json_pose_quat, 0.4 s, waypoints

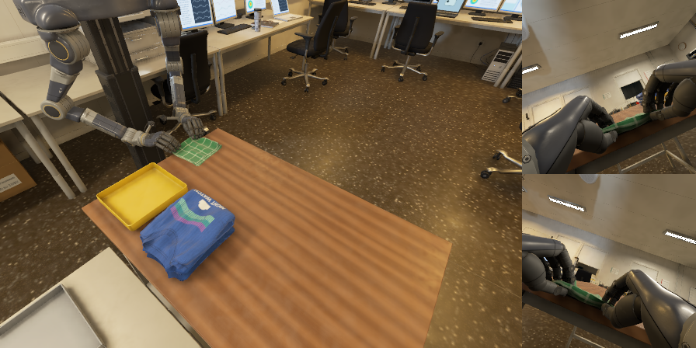R 345 -47 816, 76 40 -51, 56 0 83, 0, tips 16 42 122, 21 57 125, 4 56 124, -13 53 121, -28 54 109. L 344 49 816, 77 -38 -51, -56 -1 -83, 1, tips 16 -39 124, 21 -55 125, 4 -54 125, -13 -51 122, -28 -51 109. Base. Camera 1228 -529 1514, -46 57 -68, 77 64 1
{"right": {"position": [0.345, -0.047, 0.816], "rotation": [0.197, 0.543, 0.679, 0.453], "gripper": 0.000, "thumb": [0.016, 0.042, 0.122], "index": [0.021, 0.057, 0.125], "middle": [0.004, 0.056, 0.124], "ring": [-0.013, 0.053, 0.121], "little": [-0.028, 0.054, 0.109]}, "left": {"position": [0.344, 0.049, 0.816], "rotation": [0.203, -0.550, 0.674, -0.450], "gripper": 0.001, "thumb": [0.016, -0.039, 0.124], "index": [0.021, -0.055, 0.125], "middle": [0.004, -0.054, 0.125], "ring": [-0.013, -0.051, 0.122], "little": [-0.028, -0.051, 0.109]}, "base": [0.000, 0.000, 0.000]}

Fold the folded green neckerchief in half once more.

{"right": {"position": [0.345, -0.047, 0.825], "rotation": [0.191, 0.547, 0.682, 0.445], "thumb": [0.016, 0.052, 0.118], "index": [0.021, 0.049, 0.122], "middle": [0.004, 0.054, 0.123], "little": [-0.027, 0.055, 0.109]}, "left": {"position": [0.345, 0.049, 0.825], "rotation": [0.201, -0.550, 0.673, -0.450], "gripper": 0.000, "thumb": [0.017, -0.054, 0.118], "index": [0.021, -0.047, 0.122], "middle": [0.004, -0.051, 0.123], "ring": [-0.013, -0.050, 0.122]}}
